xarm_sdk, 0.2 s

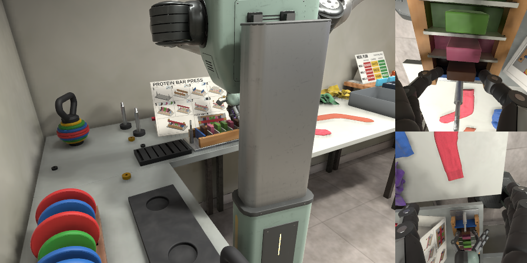R 476 -394 264, 1 0 -100, -99 -12 -1, 126, tips 0 -75 145, 23 74 147, 0 74 147, -23 74 147. L 441 -120 84, -1 -13 -99, 99 15 -3, 54, tips 0 37 145, 23 -101 131, 0 -35 147, -23 -98 133. Base. Camera -686 367 548, 89 -23 -39, -26 -96 -4
right.set_servo_cartesian([476.2, -394.1, 263.8, -179.6, 0.1, -82.8])
right.set_gripper_position(850)
right.move_thumb(0.0, -75.3, 145.1)
right.move_index(23.0, 73.7, 146.7)
right.move_middle(0.0, 73.7, 146.7)
right.move_ring(-23.0, 73.7, 146.7)
left.set_servo_cartesian([440.9, -119.9, 84.2, -178.2, 7.3, 98.9])
left.set_gripper_position(363)
left.move_thumb(0.0, 36.7, 144.9)
left.move_index(23.0, -100.8, 130.9)
left.move_middle(0.0, -34.9, 146.9)
left.move_ring(-23.0, -97.8, 133.3)
base.move(0.0, 0.0, 0.0)

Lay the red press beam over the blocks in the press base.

right.set_servo_cartesian([481.8, -393.0, 281.6, -180.2, 0.2, -84.3])
right.set_gripper_position(836)
right.move_thumb(0.0, -70.3, 145.1)
right.move_index(23.0, 68.6, 146.7)
right.move_middle(0.0, 68.6, 146.7)
right.move_ring(-23.0, 68.6, 146.7)
left.set_servo_cartesian([440.8, -115.0, 106.2, -178.2, 7.3, 98.9])
left.set_gripper_position(364)
left.move_thumb(0.0, 37.4, 145.2)
left.move_index(23.0, -102.4, 129.4)
left.move_middle(0.0, -34.8, 147.0)
left.move_ring(-23.0, -102.1, 129.2)
base.move(0.0, -0.1, 0.0)
